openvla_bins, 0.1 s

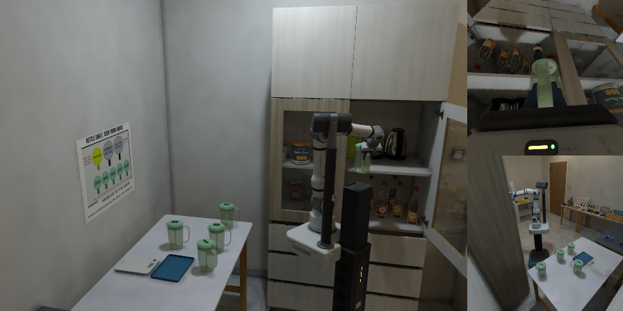R 811 14 2358, 2 63 78, -100 0 2, 24. Base. Camera 1255, -1 -96 -27

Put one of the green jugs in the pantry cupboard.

129 125 141 128 128 128 2 128 128 128
